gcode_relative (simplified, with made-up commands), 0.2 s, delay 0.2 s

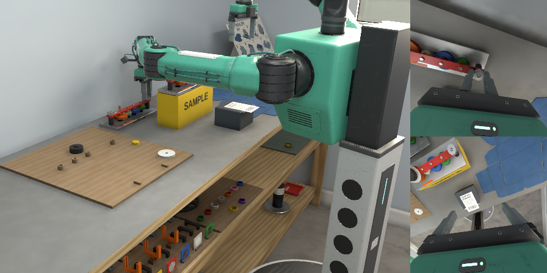R 489 -113 1184, 0 0 -100, 0 -100 0, 110. L 782 117 927, 0 -1 -100, 34 -94 1, 25. Base. Camera -630 1278 1496, 63 -68 -38, -72 -69 3

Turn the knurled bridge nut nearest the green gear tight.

T2 G91 G1 X0.0 Y0.8 Z-0.2 A-0.1 B0.2 C-21.2 S0.0
